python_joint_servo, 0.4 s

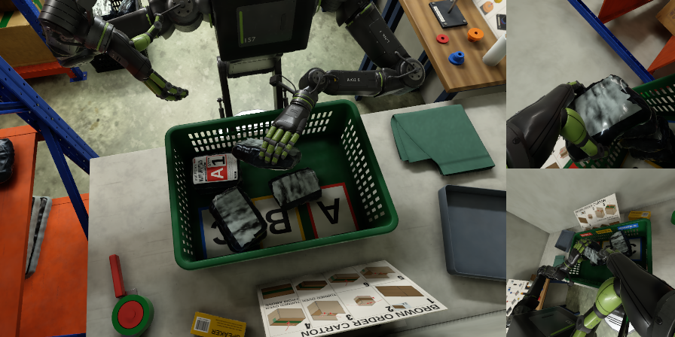R joints 55 80 -5 113 136 -90 79, 291 -242 529, -34 86 -37, 87 14 -48, 96, tips 16 -37 106, 21 130 107, 4 131 108, -13 131 104, -31 124 85. L joints 62 34 -76 130 -2 -56 64, 455 -50 301, 59 -40 -70, -50 50 -71, 96, tips 17 15 120, 21 -120 114, 4 -119 117, -13 -117 115, -29 -114 94. Torso joints 456. Base. Camera 835 -171 1087, -40 7 -91, 18 98 -1
right.servo_j([0.964, 1.390, -0.084, 1.979, 2.376, -1.567, 1.383])
right.gripper.move(0.096)
right.move_thumb(0.016, -0.037, 0.106)
right.move_index(0.021, 0.130, 0.107)
right.move_middle(0.004, 0.131, 0.108)
right.move_ring(-0.013, 0.131, 0.104)
right.move_little(-0.031, 0.124, 0.085)
left.servo_j([1.074, 0.593, -1.330, 2.273, -0.030, -0.979, 1.113])
left.gripper.move(0.096)
left.move_thumb(0.017, 0.015, 0.120)
left.move_index(0.021, -0.120, 0.114)
left.move_middle(0.004, -0.119, 0.117)
left.move_ring(-0.013, -0.117, 0.115)
left.move_little(-0.029, -0.114, 0.094)
torso.move(0.456)
base.move(0.000, 0.000, 0.000)

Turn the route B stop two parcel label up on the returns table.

right.servo_j([0.989, 1.185, -0.286, 1.821, 2.357, -1.622, 1.417])
right.move_ring(-0.013, 0.130, 0.105)
right.move_little(-0.031, 0.125, 0.084)
left.servo_j([1.153, 0.616, -1.352, 2.264, -0.089, -0.735, 1.035])
left.move_thumb(0.016, -0.009, 0.125)
left.move_index(0.020, -0.109, 0.118)
left.move_middle(0.005, -0.112, 0.119)
left.move_ring(-0.013, -0.113, 0.117)
